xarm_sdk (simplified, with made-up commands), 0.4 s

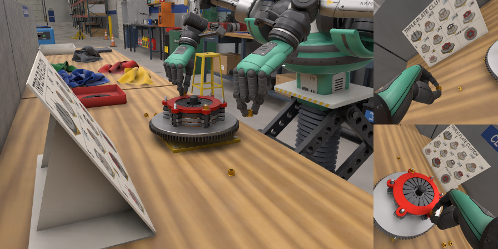R 449 -84 120, -1 1 -100, 81 59 -1, 1, tips 14 35 124, 16 58 126, 7 45 63, -10 42 56, -22 42 51. L 449 290 160, 0 -2 -100, -99 -12 0, 1, tips 15 -36 124, 16 -59 125, 7 -45 63, -10 -42 56, -22 -42 51. Base. Camera 796 820 342, -35 -88 -32, -93 37 -1
right.set_servo_cartesian([448.7, -83.8, 120.5, -179.6, -0.8, 125.8])
right.set_gripper_position(10)
right.move_thumb(14.4, 35.0, 123.9)
right.move_index(15.8, 57.7, 125.8)
right.move_middle(6.9, 44.6, 63.3)
right.move_ring(-10.1, 42.4, 56.0)
right.move_little(-21.9, 41.8, 50.7)
left.set_servo_cartesian([448.5, 290.2, 160.4, 180.0, -1.0, -82.9])
left.set_gripper_position(7)
left.move_thumb(14.8, -36.5, 124.1)
left.move_index(15.6, -59.2, 125.4)
left.move_middle(6.9, -45.3, 62.8)
left.move_ring(-10.4, -42.0, 56.2)
left.move_little(-21.9, -41.6, 50.8)
base.move(0.0, 0.0, 0.0)

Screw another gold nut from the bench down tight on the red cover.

right.set_servo_cartesian([448.4, -83.1, 121.1, -179.4, -0.1, 87.0])
right.set_gripper_position(5)
right.move_thumb(16.6, 47.4, 119.5)
right.move_index(18.2, 42.9, 120.5)
right.move_middle(6.9, 44.5, 63.1)
right.move_ring(-10.6, 42.0, 56.5)
right.move_little(-21.1, 41.0, 51.2)
left.set_servo_cartesian([447.0, 287.2, 160.7, 180.0, -0.9, -80.0])
left.set_gripper_position(0)
left.move_thumb(15.9, -50.0, 119.1)
left.move_index(17.8, -45.9, 120.9)
left.move_ring(-10.6, -42.2, 56.1)
left.move_little(-21.2, -40.8, 51.5)
